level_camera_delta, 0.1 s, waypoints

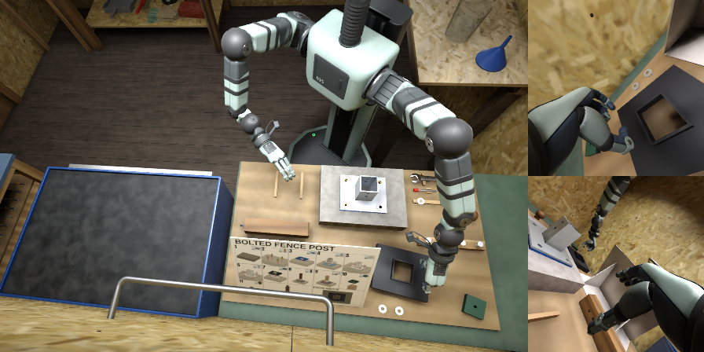R -12 967 423, 34 79 -51, 45 -61 -65, 81, tips 13 -10 103, 18 89 104, 3 90 105, -11 90 102. L 404 1033 74, 0 100 0, 9 0 100, 22, tips 13 -15 91, 13 -63 91, 5 -37 62, -9 -34 55. Base. Camera 1136, -8 92 39, 100 9 0

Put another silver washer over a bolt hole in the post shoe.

R499500501500500500500t500500500 L493508481500490500501t500500500i500499500m500500500r500500500 B500500500
